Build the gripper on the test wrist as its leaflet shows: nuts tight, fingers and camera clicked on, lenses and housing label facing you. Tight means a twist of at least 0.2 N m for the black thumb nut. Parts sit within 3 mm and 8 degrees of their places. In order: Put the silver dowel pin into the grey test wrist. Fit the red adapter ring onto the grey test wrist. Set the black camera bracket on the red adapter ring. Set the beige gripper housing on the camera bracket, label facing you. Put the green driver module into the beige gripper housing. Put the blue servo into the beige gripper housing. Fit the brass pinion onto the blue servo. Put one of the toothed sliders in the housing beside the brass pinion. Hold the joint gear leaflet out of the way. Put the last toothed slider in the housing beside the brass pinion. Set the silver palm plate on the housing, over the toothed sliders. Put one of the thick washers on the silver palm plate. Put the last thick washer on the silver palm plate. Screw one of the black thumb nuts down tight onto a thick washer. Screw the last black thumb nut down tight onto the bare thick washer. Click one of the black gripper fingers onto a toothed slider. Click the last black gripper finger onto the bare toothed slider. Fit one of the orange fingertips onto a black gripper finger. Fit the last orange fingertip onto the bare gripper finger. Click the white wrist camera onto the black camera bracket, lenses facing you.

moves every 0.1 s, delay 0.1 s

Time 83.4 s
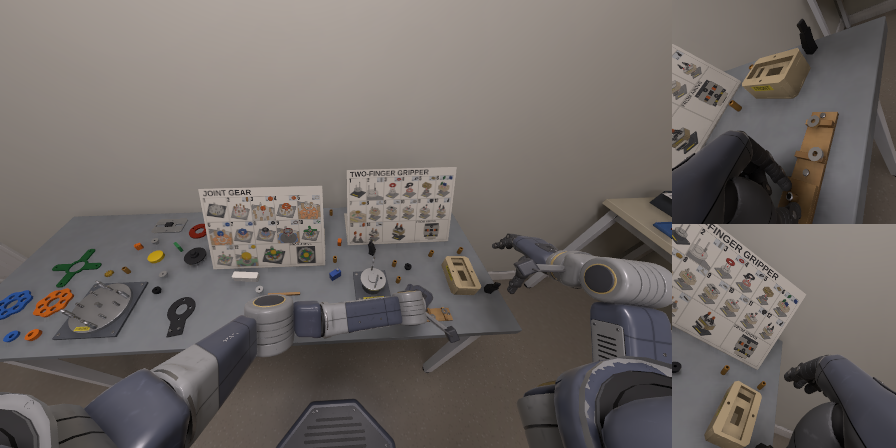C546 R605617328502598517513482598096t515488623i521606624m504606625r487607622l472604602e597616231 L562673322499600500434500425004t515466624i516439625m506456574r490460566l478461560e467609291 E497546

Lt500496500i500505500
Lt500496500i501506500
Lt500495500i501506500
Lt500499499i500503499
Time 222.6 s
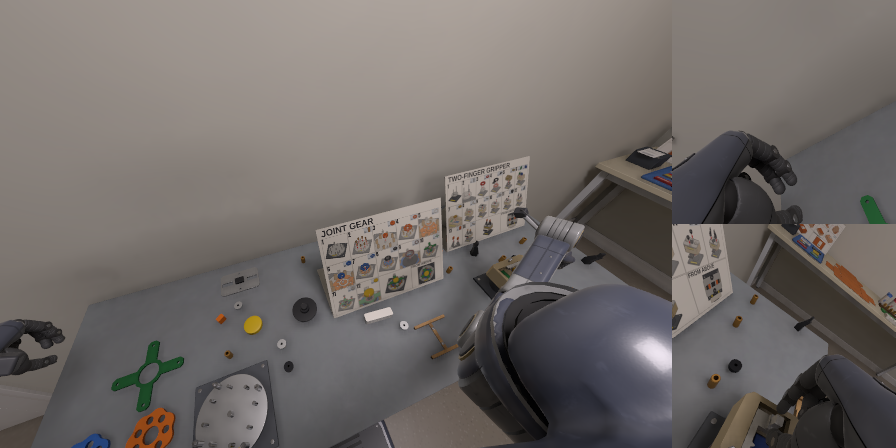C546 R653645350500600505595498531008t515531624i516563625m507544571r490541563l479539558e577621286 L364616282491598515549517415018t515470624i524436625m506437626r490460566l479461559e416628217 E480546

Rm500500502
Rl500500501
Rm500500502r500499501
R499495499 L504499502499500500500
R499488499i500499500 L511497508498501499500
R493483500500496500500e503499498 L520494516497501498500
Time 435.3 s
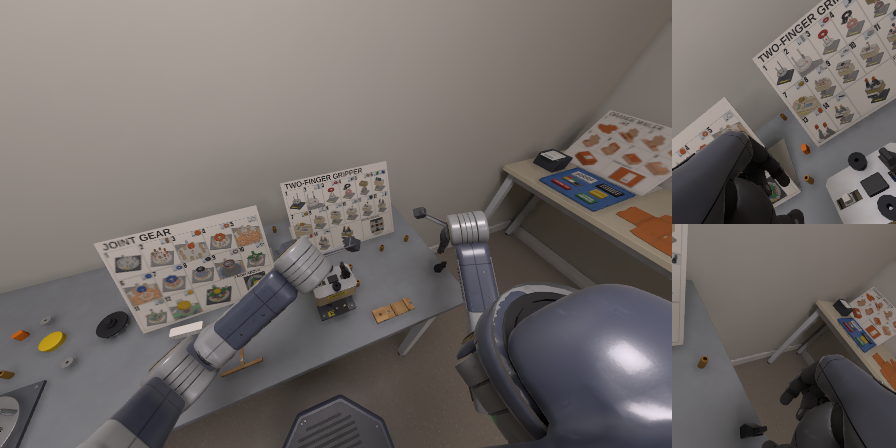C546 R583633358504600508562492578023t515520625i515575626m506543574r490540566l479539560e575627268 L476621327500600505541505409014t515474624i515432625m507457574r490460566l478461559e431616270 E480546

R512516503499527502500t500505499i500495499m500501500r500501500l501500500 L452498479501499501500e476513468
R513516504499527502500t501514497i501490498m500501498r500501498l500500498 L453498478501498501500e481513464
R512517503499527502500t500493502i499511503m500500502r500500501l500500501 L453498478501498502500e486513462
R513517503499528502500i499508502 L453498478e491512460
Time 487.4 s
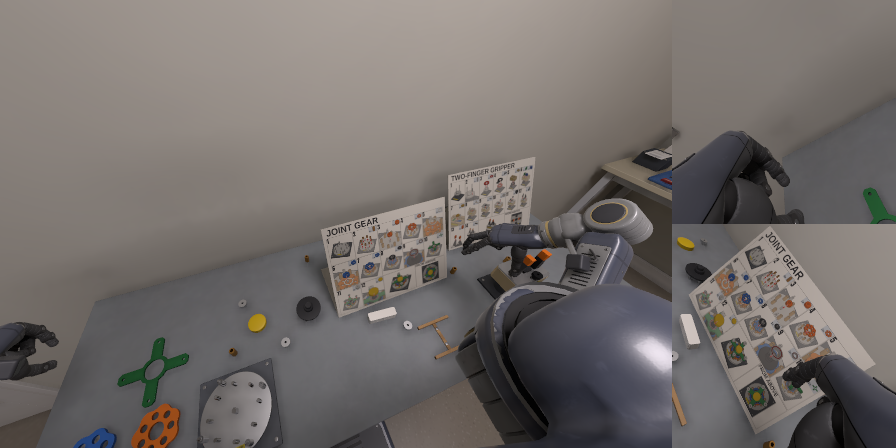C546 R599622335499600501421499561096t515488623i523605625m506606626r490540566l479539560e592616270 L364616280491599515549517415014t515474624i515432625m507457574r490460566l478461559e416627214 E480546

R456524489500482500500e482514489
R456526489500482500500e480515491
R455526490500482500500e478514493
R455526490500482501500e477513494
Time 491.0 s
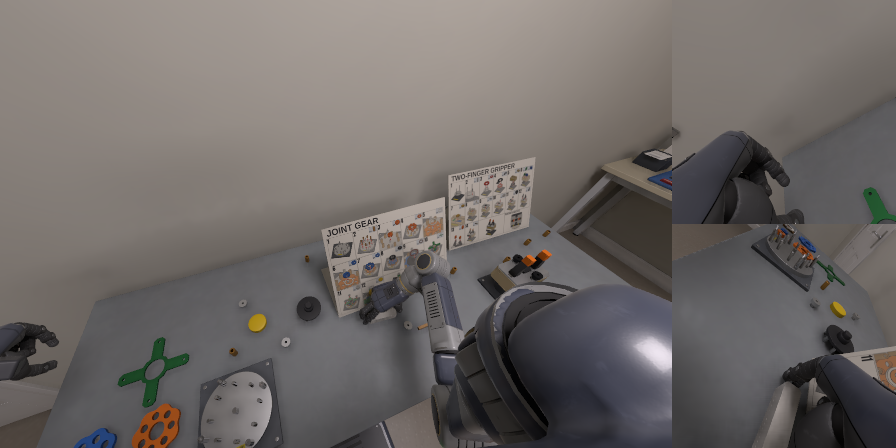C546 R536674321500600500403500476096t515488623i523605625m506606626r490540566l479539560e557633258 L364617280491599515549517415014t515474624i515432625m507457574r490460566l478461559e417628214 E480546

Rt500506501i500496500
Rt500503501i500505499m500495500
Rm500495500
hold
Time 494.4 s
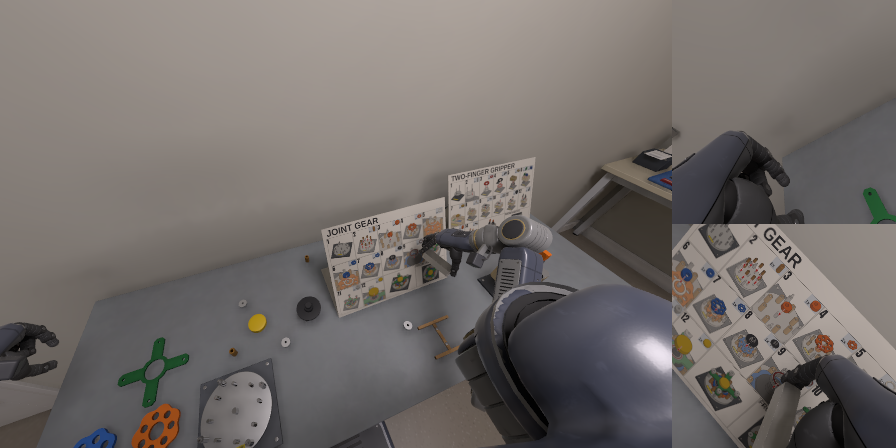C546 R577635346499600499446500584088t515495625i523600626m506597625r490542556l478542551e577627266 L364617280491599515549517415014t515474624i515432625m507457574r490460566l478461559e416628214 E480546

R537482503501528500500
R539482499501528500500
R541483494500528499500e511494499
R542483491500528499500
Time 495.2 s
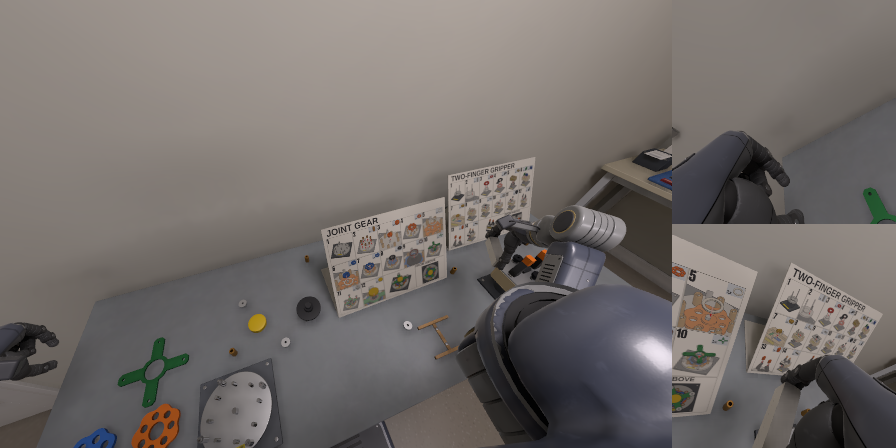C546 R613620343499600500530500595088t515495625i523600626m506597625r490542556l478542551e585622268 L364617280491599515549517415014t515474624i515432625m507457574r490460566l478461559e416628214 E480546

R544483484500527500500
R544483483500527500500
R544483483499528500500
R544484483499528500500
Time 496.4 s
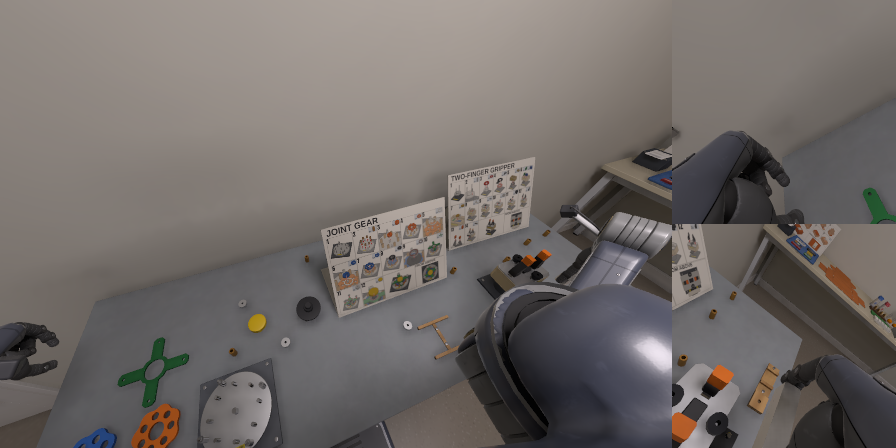C546 R656627328499600501594500533088t515495625i523600626m506597625r490542556l478542551e588619271 L364617280491599515549517415014t515474624i515432625m507457574r490460566l478461559e416627214 E480546

R499541498e482512492
R499539498
R500531499500501500500
R500520499
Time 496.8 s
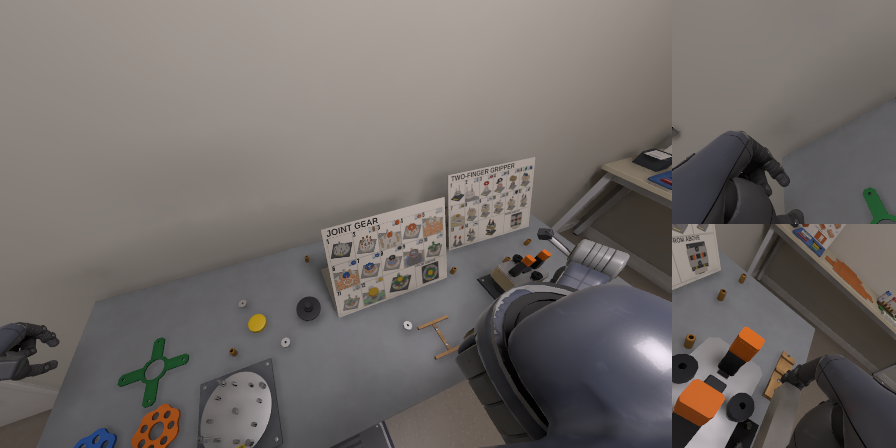C546 R655646328499600500594500534088t515495625i523600626m506597625r490542556l478542551e579625268 L364617280491599515549517415014t515474624i515432625m507457574r490460566l478461559e416628214 E480546

R500509499
hold
hold
R499499499t500515502i499495501m501489500r500501500
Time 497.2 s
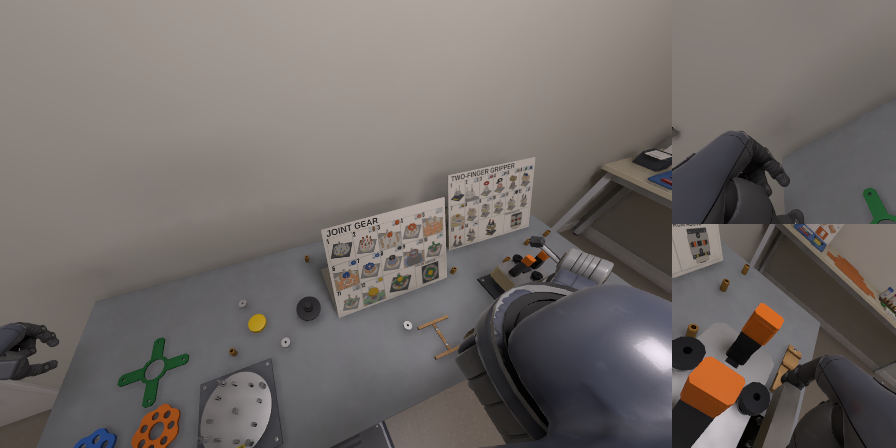C546 R656652328499600500595501533088t515495625i523600626m506597625r490542556l478542551e578626268 L364617280491599515549517415014t515474624i515432625m507457574r490460566l478461559e416628214 E480546

hold
hold
R499499499
hold
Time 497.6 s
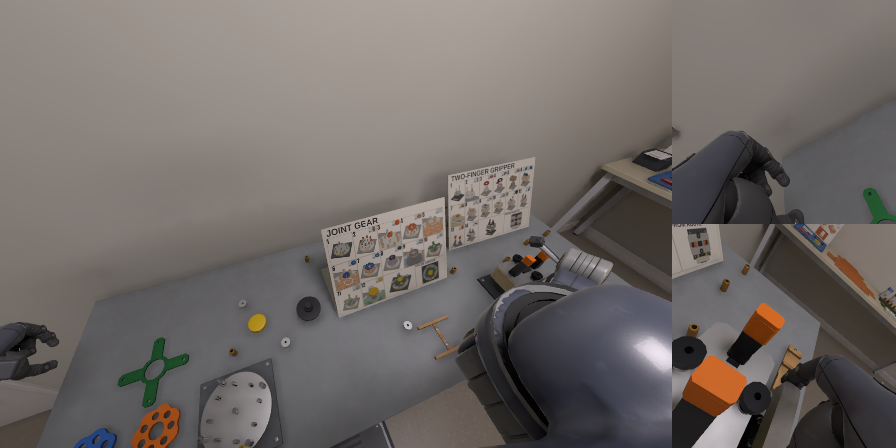C546 R655652328499600500595500533087t515496625i523599626m507597626r490543556l478542551e577626268 L364617280491599515549517415014t515474624i515432625m507457574r490460566l478461559e416628214 E480546

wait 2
R497502500
R494504501499500500500
R493504502
R494503502499500499500
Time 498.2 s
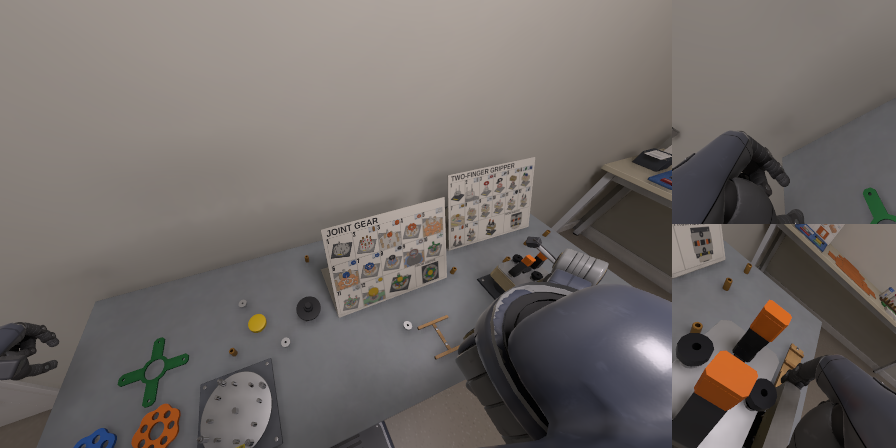C546 R654653329499600499594501533087t515496625i523599626m507597626r490543556l478542551e576626268 L364617280491599515549517415014t515474624i515432625m507457574r490460566l478461559e416628214 E480546

R496503501
R498504500499500500500
R499504499
R500503499
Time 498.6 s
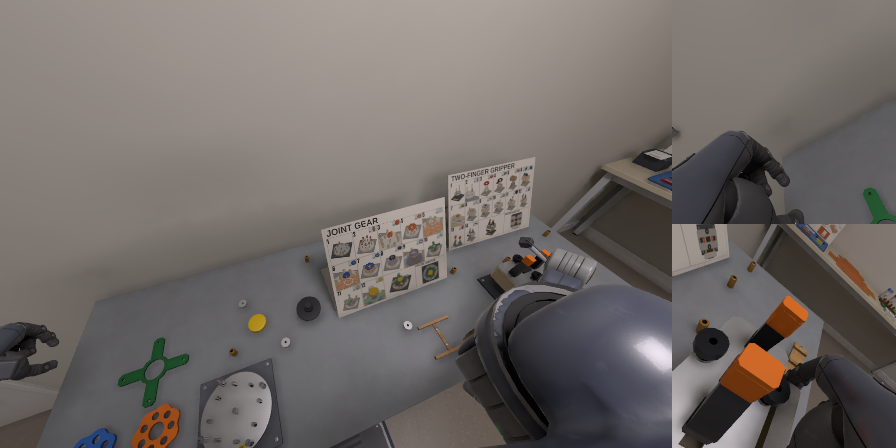C546 R652655329500600498595501533087t515496625i523599626m507597626r490543556l478542551e575627268 L364617280491599515549517415014t515474624i515432625m507457574r490460566l478461559e416628214 E480546

R500502499
hold
hold
R500499499
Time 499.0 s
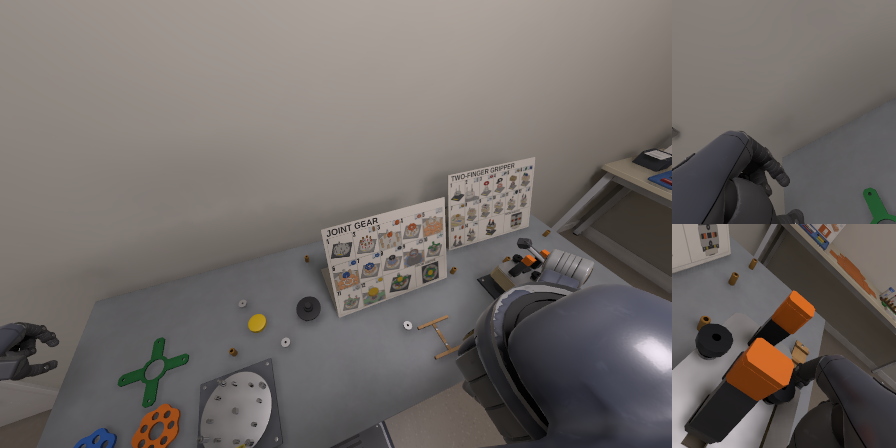C546 R652656330500600498595501533087t515496625i523599626m507597626r490543556l478542551e575627268 L364617280491599515549517415014t515474624i515432625m507457574r490460566l478461559e416628214 E480546

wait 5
R501502499t500526502i500489502m499482499l500500501
R501506499t501543499i500481503m499475498
R500508498t501544499i499481503m499474498
R499512498t501545497i499481502m499474497
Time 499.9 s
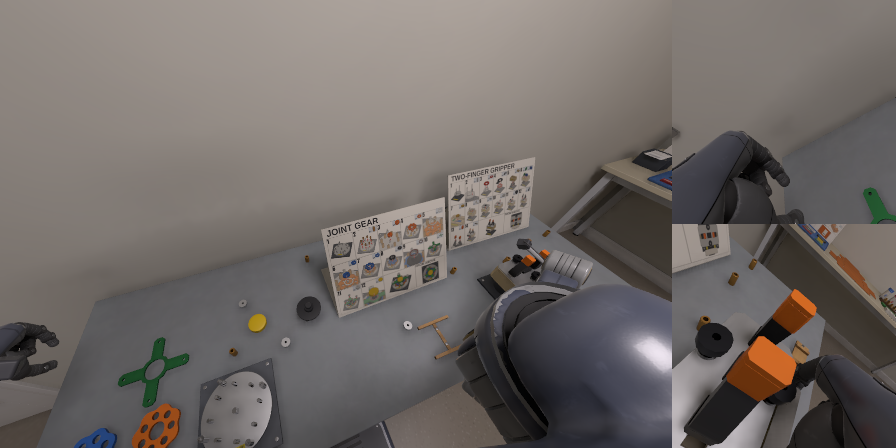C546 R653657330501600498594500533086t515496625i523598627m506596626r490543556l478542552e575627268 L364617280491599515549517415014t515474624i515432625m507457574r490460566l478461559e417628214 E480546

R500515498l501500499
R500518498
Rt502547497i499480502m500476497
hold
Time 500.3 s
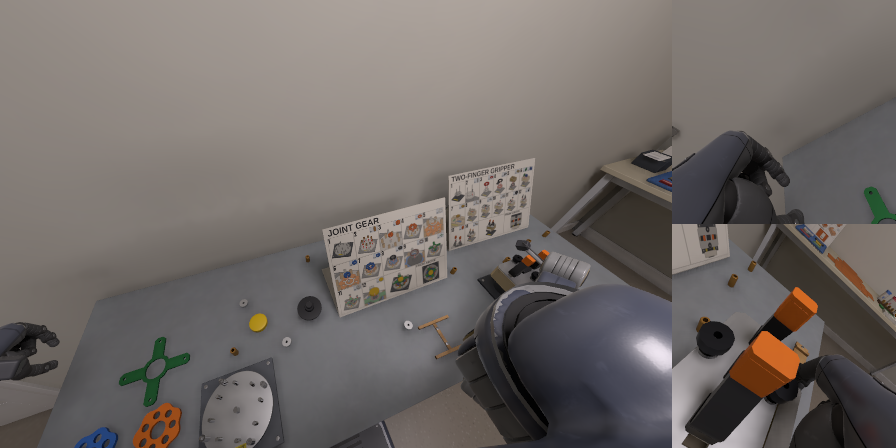C546 R654657331502600499594499533085t515496625i523596627m506595625r490543556l478542551e576627269 L365617281492599515549517415014t515474624i515432625m507457574r490460566l478461559e418628215 E480546

hold
R500508498
R500501498
R500498498
R500496498
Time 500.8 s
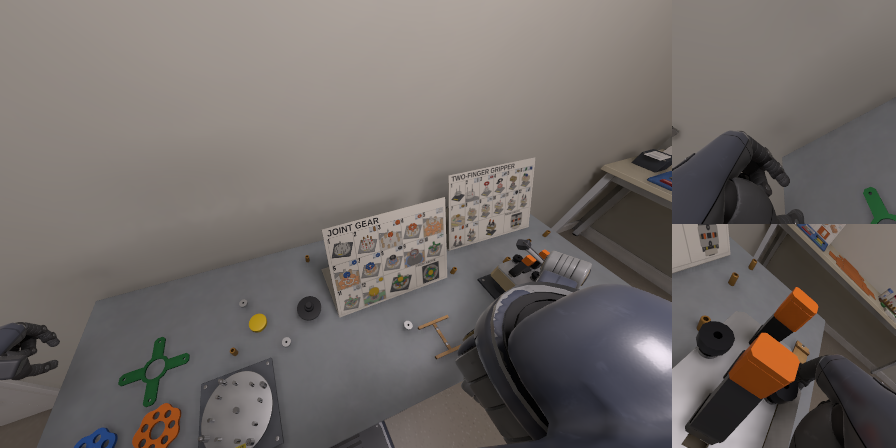C546 R653657330501600498595500533085t515497625i523596627m506596625r490543556l478542551e575627268 L365617281491599515549517415014t515474624i515432625m507457574r490460566l478461559e417628214 E480546

R500495498
hold
L499500498
hold
Rt501535500i499485502m499482498
Rt500512502i500495501m500494500
Rt500499500i500501500m500501500
Rt500498500i500502500m500502500
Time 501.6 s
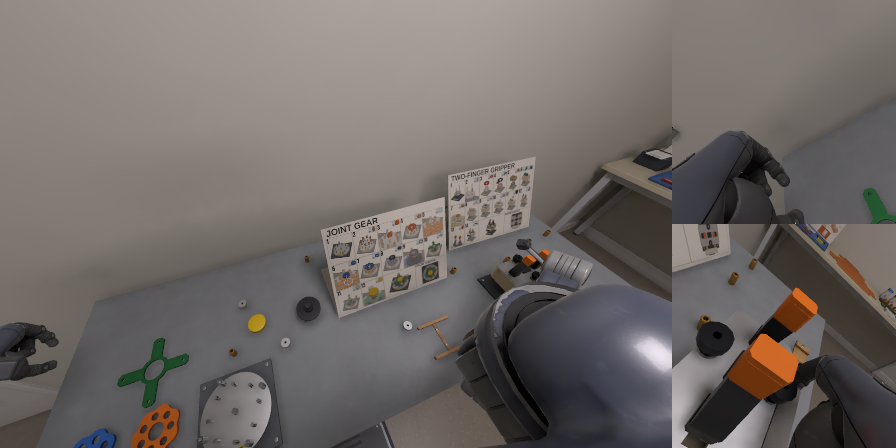C546 R652657329501600498594500533087t515496625i524598627m507596625r490543556l478542551e574627268 L364616280491599515549517415014t515474624i515432625m507457574r490460566l478461559e416627214 E480546

Rt500498500i500503500m500503500
Rt500498499m500504500
Rt500496499i500503499m500507500r500498503l500498504
Ri500505499r500499503l500499503
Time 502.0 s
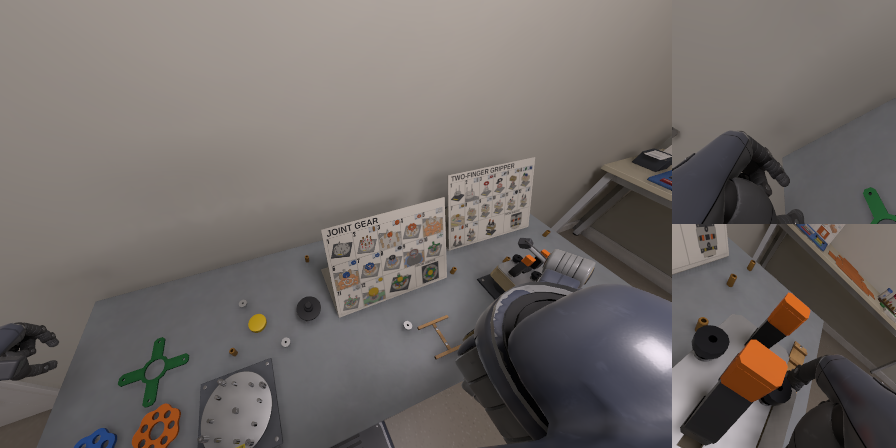C546 R653655330501600498595500533093t516492624i524600626m507600625r490543556l478542551e575627268 L364617280491599515549517415014t515474624i515432625m507457574r490460566l478461559e417628214 E480546

Ri500506498r500498507l501498506
Rr500500504l501499504
Ri500501500r500500504l500500503
Rr500500502l500500502
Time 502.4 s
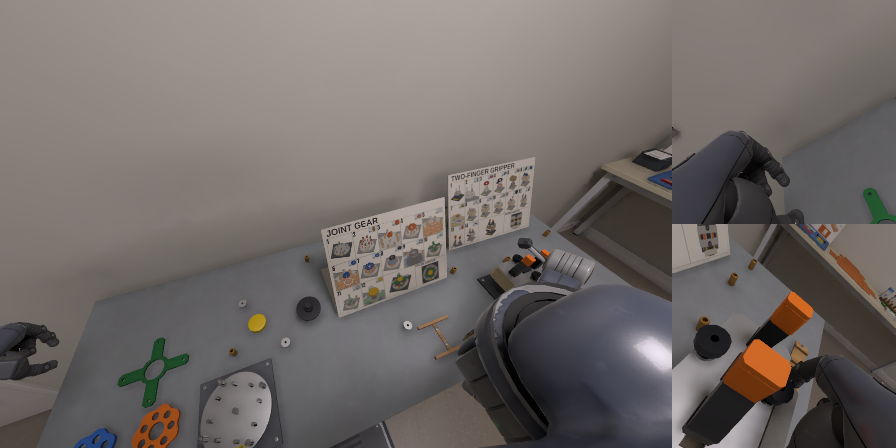C546 R652656330500600498595501533096t515489623i524605624m507605625r490541562l479539557e575627268 L364617280491599515549517415014t515474624i515432625m507457574r490460566l478461559e416628214 E480546

Ri500499500r500500502l500500502
hold
Rr500499501
Rr500499501
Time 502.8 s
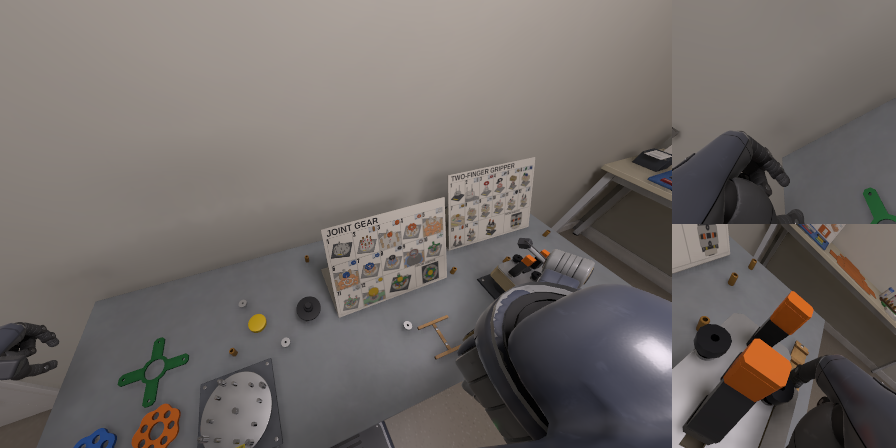C546 R652656330500600498595501533096t515489623i523601626m507605625r490541565l479539559e575627268 L364617280491599515549517415014t515474624i515432625m507457574r490460566l478461559e416628214 E480546

Ri500504499
Ri500505498r500500501
hold
R500498499i500503499
R500491499i501502499
R500482499
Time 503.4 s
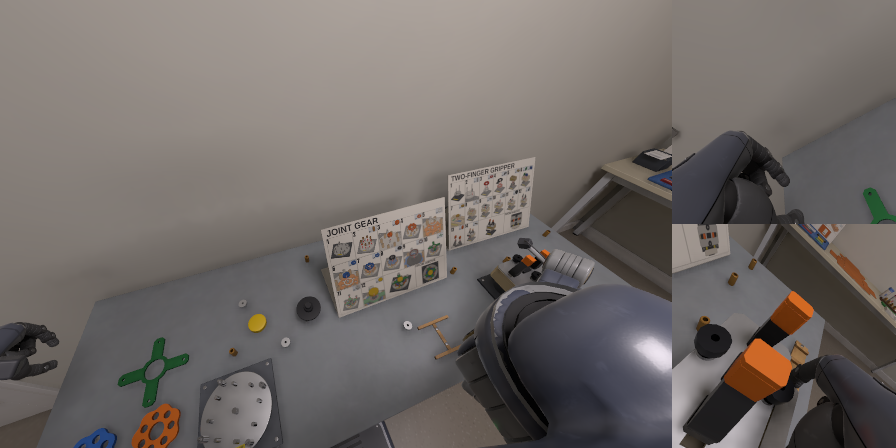C546 R652656330500600498595501533096t515489623i523603625m507605625r490541566l479539559e575627268 L364617280491599515549517415014t515474624i515432625m507457574r490460566l478461559e416628214 E480546

R500469499e511494501
R498458500500499500500i500503499e516492503
R490454502501495500500e514493504
R480455505501490499500
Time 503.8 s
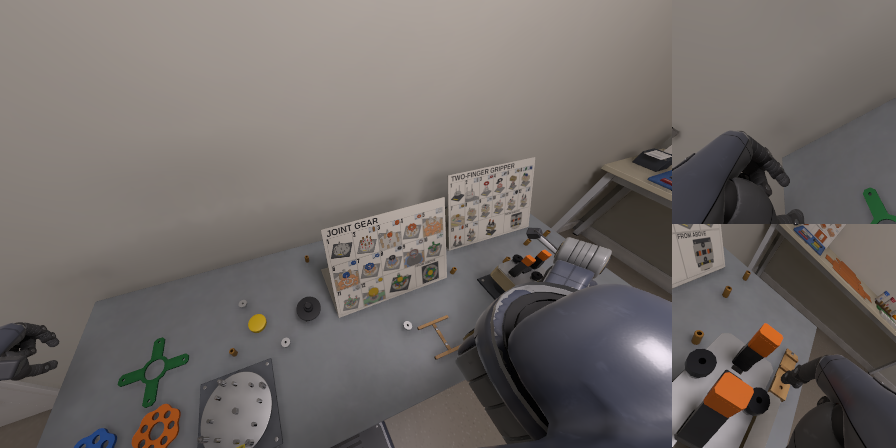C546 R652643330500600498594500533096t515489623i524601626m507605625r490541566l479539559e579625269 L364617280491599515549517415014t515474624i515432625m507457574r490460566l478461559e416628214 E480546

R468463509501484499500
R457473512502479499500
R452482513502476498500
R450487514502475498500
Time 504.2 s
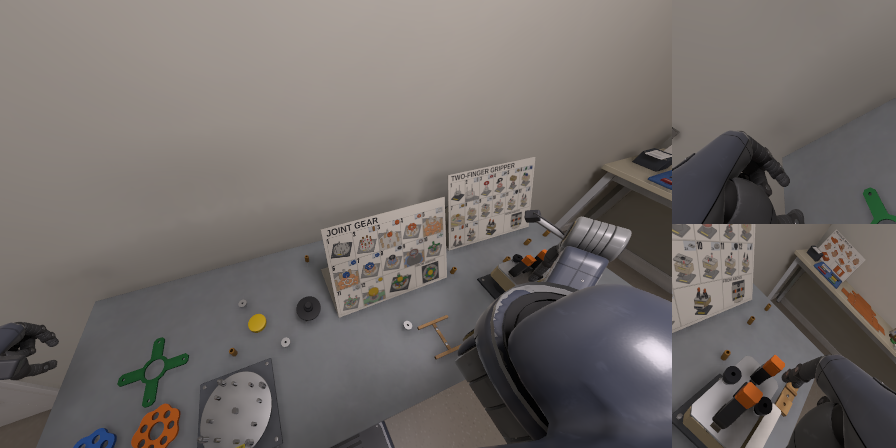C546 R639627334503600501584497554096t515489623i524603625m507605625r490541566l479539559e580624270 L364616280491599515549517415014t515474624i515432625m507457574r490460566l478461559e416627214 E480546

R449488515503475499500
R449488515503475499500
R450489515503475499500e495502498
R450489514503475500500e498500499
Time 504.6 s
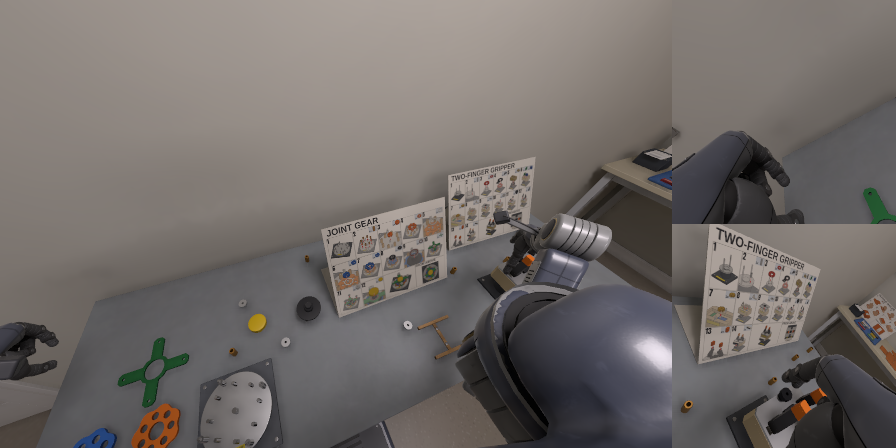C546 R617621341505600506558492581096t515489623i524603625m507605625r490541566l479539559e575627269 L364617280491599515549517415014t515474624i515432625m507457574r490460566l478461559e416627214 E480546

R451489514503475500500
R450489515503475500500
R450488515503475500500
R451488514503475501500
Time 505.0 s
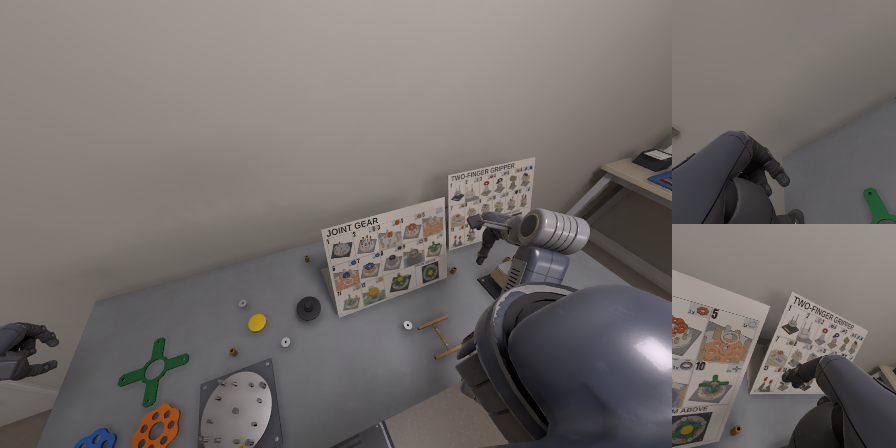C546 R594616348503599512524488596096t515489623i524603625m507605625r490541566l479539559e574627270 L364617280491599515549517415014t515474624i515432625m507457574r490460566l478461559e416628214 E480546

R454492513503476501500
R459498512503479500500
R474507508502486500500
R489513503501494501500
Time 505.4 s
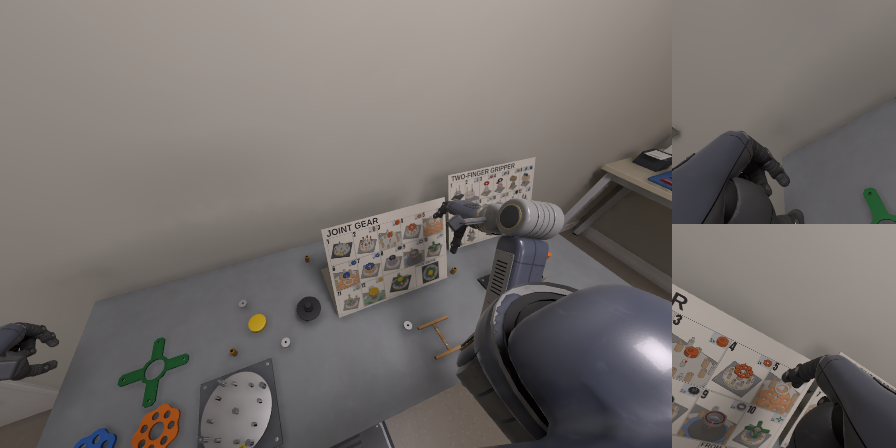C546 R574613355499599516488484598096t515489623i524603625m507605625r490541566l479539559e574626274 L364617280491599515549517415014t515474624i515432625m507457574r490460566l478461559e417628214 E480546

R497510500
hold
hold
hold
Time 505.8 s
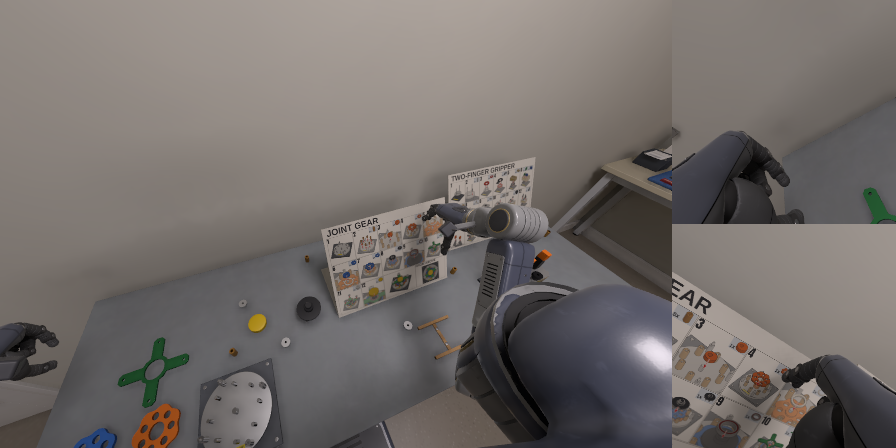C546 R570617356497599517483483597096t515489623i524603625m507605625r490541566l479539559e571628272 L364617280491599515549517415014t515474624i515432625m507457574r490460566l478461559e417628214 E480546

hold
R492500495500502500500
R483500490500505500500e490505493
R472499485500508500500e484507490
R464499481500510500500e477509489
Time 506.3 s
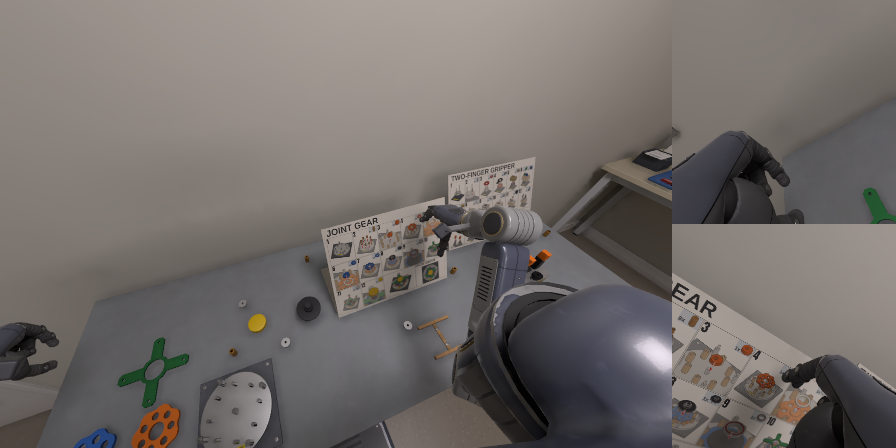C546 R567617354498599517487483598096t515489623i524603625m507605625r490541566l479539559e569629271 L364617280491599515549517415014t515474624i515432625m507457574r490460566l478461559e416628214 E480546

R459500478500512500500e474509488
R458500477500513500500
R460499479500512500500
R465500481500510500500
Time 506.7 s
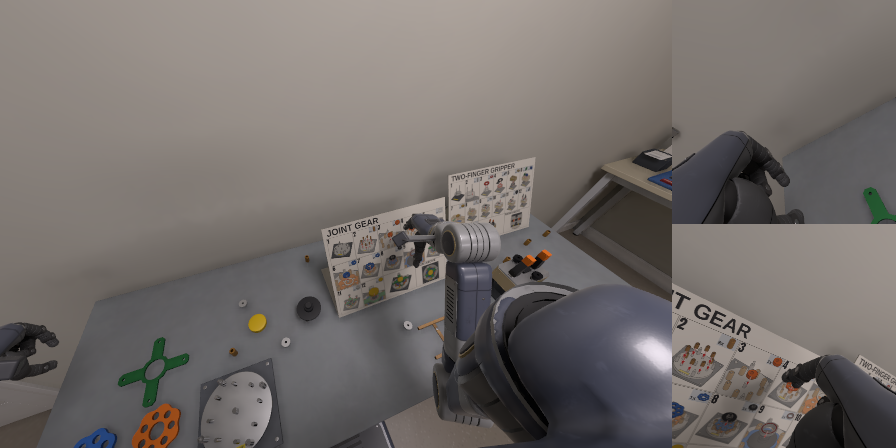C546 R550617345501598517504483598096t515489623i524603625m507605625r490541566l479539559e558633265 L364617280491599515549517415014t515474624i515432625m507457574r490460566l478461559e417628214 E480546

R475500485500508500500
R484500490500505500500
R493500495500503500500
hold
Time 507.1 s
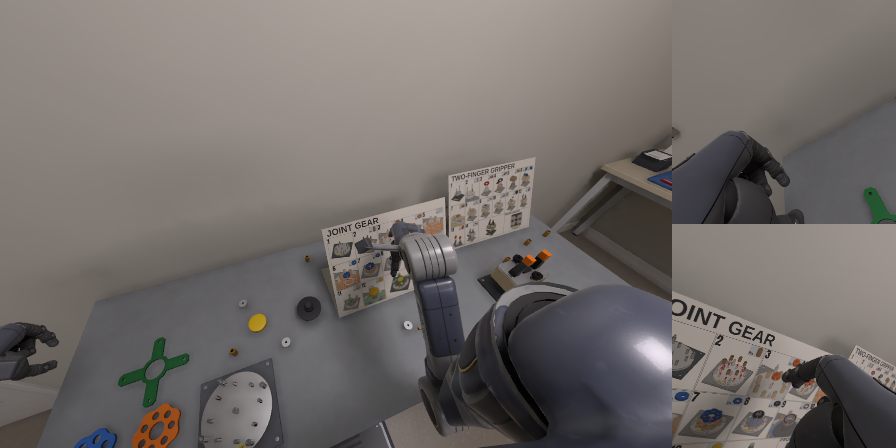C546 R537617339503598518516482597096t515489623i524603625m507605625r490541566l479539559e554633264 L364617280491599515549517415014t515474624i515432625m507457574r490460566l478461559e417628214 E480546

hold
hold
hold
hold
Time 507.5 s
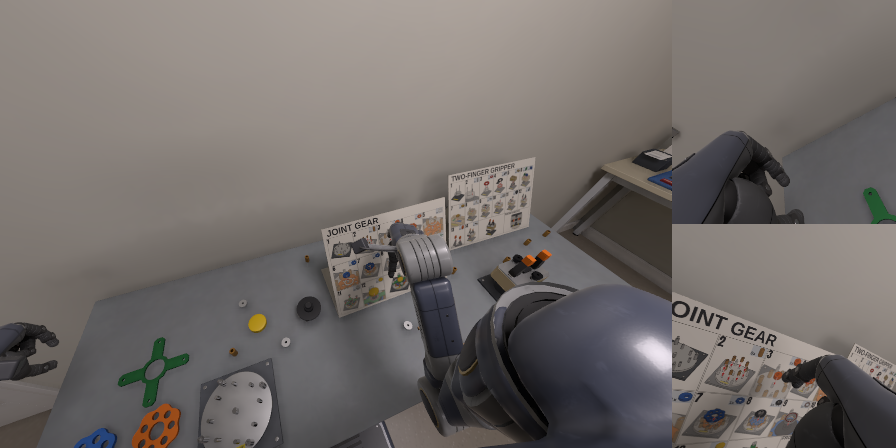C546 R537617339503598517517482597096t515489623i524603625m507605625r490541566l479539559e554633264 L364617280491599515549517415014t515474624i515432625m507457574r490460566l478461559e417628214 E480546

hold
hold
hold
hold
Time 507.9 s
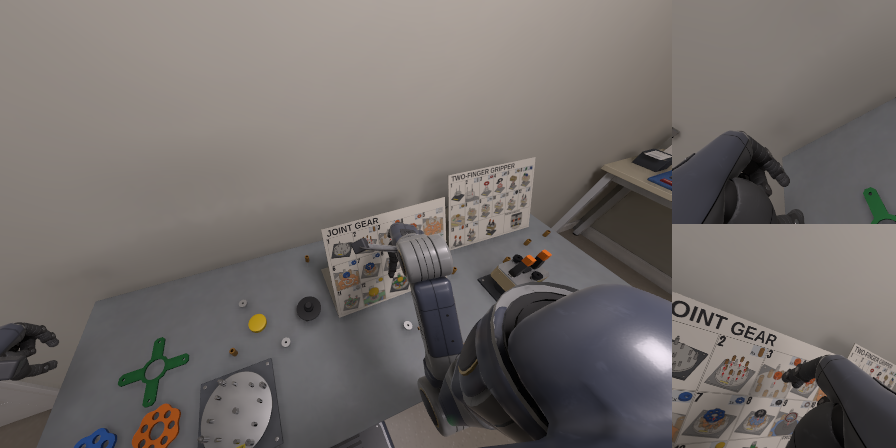C546 R537617339503598517517482597096t515489623i524603625m507605625r490541566l479539559e554633264 L364617280491599515549517415014t515474624i515432625m507457574r490460566l478461559e417628214 E480546

hold
hold
hold
hold
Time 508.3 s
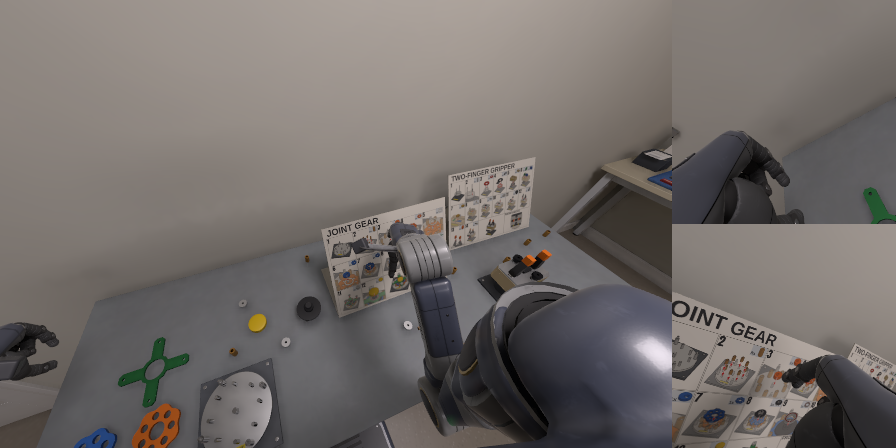C546 R537617339503598517517482597096t515489623i524603625m507605625r490541566l479539559e554633264 L364617280491599515549517415014t515474624i515432625m507457574r490460566l478461559e417628214 E480546

done
